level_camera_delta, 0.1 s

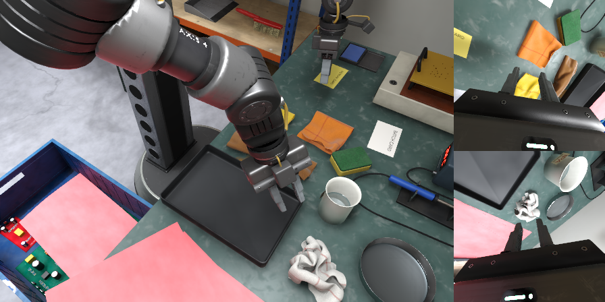R 122 543 303, 37 89 -26, 89 -26 38, 29. L 275 573 712, 6 98 -21, -36 -18 -92, 40. Base. Camera 741, 0 79 61, 100 0 0

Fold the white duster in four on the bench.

R503509500498496501500 L500500500
